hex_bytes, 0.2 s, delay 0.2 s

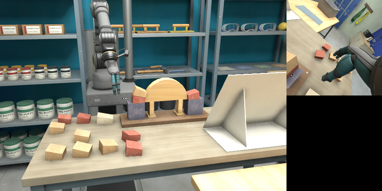R -110 242 874, 7 100 3, 15 1 -99, 70, tips 13 -2 105, 18 80 106, 3 80 106. Base. Camera 423, 0 30 95, 100 1 0

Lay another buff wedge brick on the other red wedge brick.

6649688B67FE76482D21E800800800800800800800800800800800800
